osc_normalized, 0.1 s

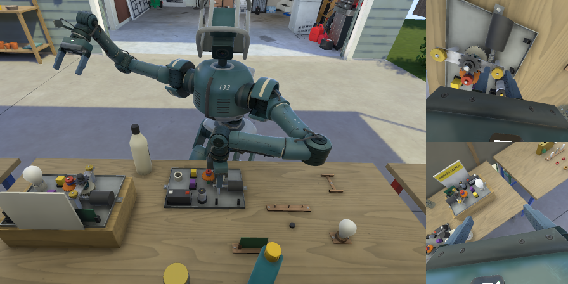R 426 -467 408, 72 7 -69, 10 -100 0, 110. L 367 176 82, 0 0 -100, 81 58 0, 31. Base. Camera 917 448 743, -69 -38 -61, -49 87 2

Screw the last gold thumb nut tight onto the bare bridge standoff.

[0.000, 0.000, 0.000, 0.000, 0.000, 0.000, -1.00, 0.000, 0.000, 0.000, 0.000, 0.000, 0.268, 0.43, 0.000, 0.000, 0.000]
